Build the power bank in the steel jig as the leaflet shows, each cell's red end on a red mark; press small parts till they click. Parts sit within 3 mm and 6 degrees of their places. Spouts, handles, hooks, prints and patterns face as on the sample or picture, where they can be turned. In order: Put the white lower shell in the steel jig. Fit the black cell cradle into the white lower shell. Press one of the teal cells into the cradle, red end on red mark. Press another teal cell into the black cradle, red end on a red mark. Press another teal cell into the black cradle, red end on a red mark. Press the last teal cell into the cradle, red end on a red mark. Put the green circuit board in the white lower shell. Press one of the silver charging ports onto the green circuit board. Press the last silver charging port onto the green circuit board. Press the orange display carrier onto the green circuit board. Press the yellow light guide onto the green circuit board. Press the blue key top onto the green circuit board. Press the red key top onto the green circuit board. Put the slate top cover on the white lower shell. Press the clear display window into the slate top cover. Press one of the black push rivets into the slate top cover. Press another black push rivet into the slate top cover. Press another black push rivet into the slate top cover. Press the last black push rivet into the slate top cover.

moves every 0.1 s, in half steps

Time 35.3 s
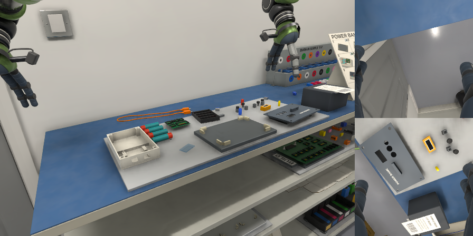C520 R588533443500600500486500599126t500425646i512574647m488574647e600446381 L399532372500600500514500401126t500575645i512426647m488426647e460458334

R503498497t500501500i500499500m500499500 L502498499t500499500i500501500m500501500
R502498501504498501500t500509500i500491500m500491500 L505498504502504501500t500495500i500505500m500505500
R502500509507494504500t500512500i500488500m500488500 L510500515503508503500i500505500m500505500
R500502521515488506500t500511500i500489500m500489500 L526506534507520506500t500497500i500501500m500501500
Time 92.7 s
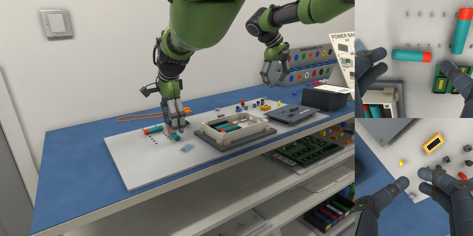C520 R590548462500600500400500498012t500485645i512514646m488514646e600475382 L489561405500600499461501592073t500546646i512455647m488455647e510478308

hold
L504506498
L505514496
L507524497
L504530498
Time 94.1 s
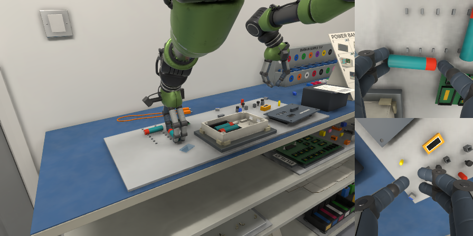C520 R590548462500600500400500498012t500485645i512514646m488514646e600475382 L490568405501600499461501592066t500542646i512459647m488459647e510478311

Lt500495500i500505500m500505500
Lt500495500i500505500m500505500
Lt500497500i500502500m500502500
Lt500494499i500504499m500504499
Lt500491498i500506499m500506499
hold
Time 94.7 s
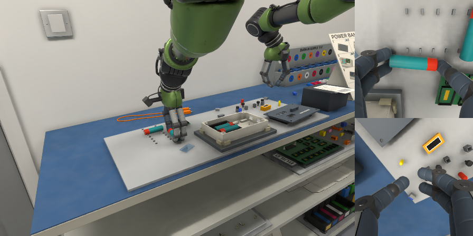C520 R590548462500600500400500498012t500485645i512514646m488514646e600475382 L490568405501600499461501592060t500539646i512462647m488462647e510478311

Lt500491498i500508499m500508499
Lt500491499
hold
hold
L501486498
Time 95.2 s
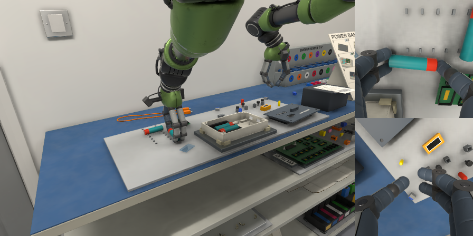C520 R590548462500600500400500498012t500485645i512514646m488514646e600475382 L490568405501600499461501592059t500538645i512462646m488462647e510478311

L501470498
L501450498
L504438498500496500500
L513436499500482500500
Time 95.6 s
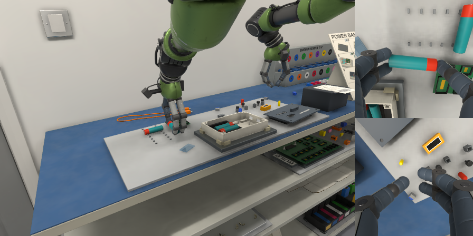C520 R590548462500600500400500498012t500485645i512514646m488514646e600475382 L490560405500600499460501592059t500538645i512462646m488462647e510478308

L527442499500464500500
L546462500500440500500
L562478502500420500500
L573488504500406500500
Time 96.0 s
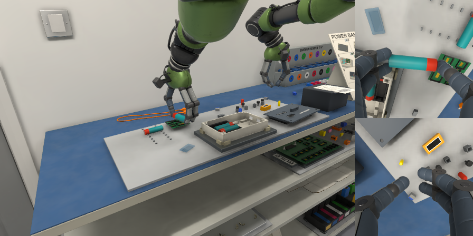C520 R590548462500600500400500498012t500485645i512514646m488514646e600475382 L498554405501600499432502574059t500538645i512462646m488462647e510478308

L576492507500400500500
L578492508502396501500
L577494505500396500500
L578494503500396500500
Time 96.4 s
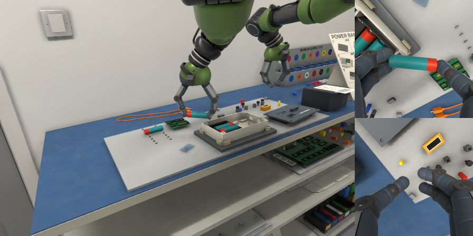C520 R590549462500600500400500498012t500485645i512514646m488514646e600475382 L509554406501600500405501532059t500538645i512462646m488462647e511478317

L578494503500398500500
L577500502498400499500
L569506502498406499500
L556516500498424499500
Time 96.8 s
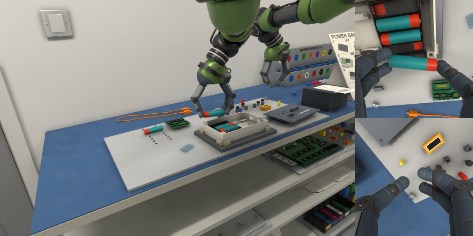C520 R590549462500600500400500498012t500485645i512514646m488514646e600475382 L523554407501600501405501470059t500538645i512462646m488462647e516476330

L539520500498446499500
L523516499498470499500
hold
hold
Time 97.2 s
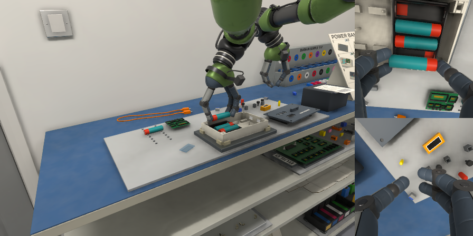C520 R590549462500600500400500498012t500485645i512514646m488514646e600475382 L527557407501600500412501453059t500538645i512462646m488462647e518474336

hold
hold
L497508498
L495518497
L496528495
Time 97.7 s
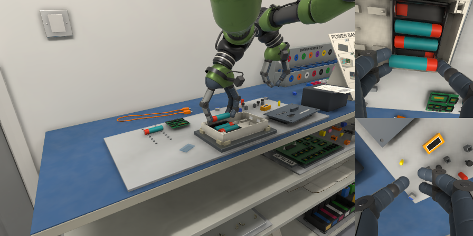C520 R590549462500600500400500498012t500485645i512514646m488514646e600475382 L526558407501600500412501453059t500538645i512462646m488462647e518474337

L498528496
L498520496
hold
L498504499
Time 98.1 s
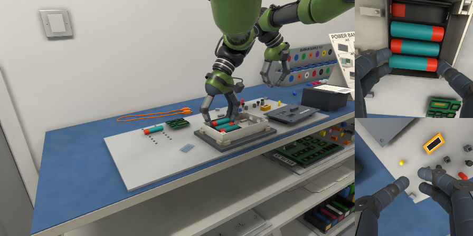C520 R590549462500600500400500498012t500485645i512514646m488514646e600475382 L526561407501600500412501453059t500538645i512462646m488462646e518473338

hold
hold
hold
L500498497
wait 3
L498500499t500495500i500505500m500505500
Lt500499500i500501500m500501500
Lt500501500i500499500m500499500
